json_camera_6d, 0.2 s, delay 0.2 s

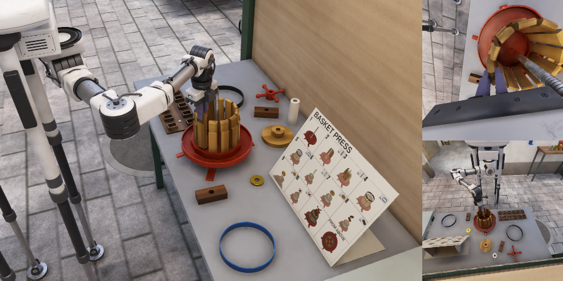R -30 -88 1400, 0 76 65, 65 -49 58, 11. Base. Camera 1798, -1 -77 -64
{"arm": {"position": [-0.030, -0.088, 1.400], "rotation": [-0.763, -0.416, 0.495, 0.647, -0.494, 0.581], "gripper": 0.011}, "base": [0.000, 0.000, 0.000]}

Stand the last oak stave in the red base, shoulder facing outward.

{"arm": {"position": [-0.028, -0.080, 1.410], "rotation": [-0.762, -0.416, 0.496, 0.647, -0.495, 0.580], "gripper": 0.000}, "base": [0.000, 0.000, 0.000]}
